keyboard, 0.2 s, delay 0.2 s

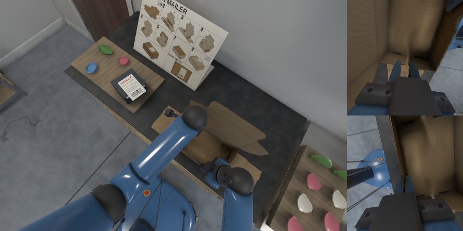R 168 688 1, -19 97 16, 60 -1 80, 7. L 93 651 154, 4 100 7, -62 8 -78, 24. Base. Camera 726, 5 95 32, 100 -5 0

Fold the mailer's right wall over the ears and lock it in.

R> r5 z15 L> r3 w1 i1 l1 z10
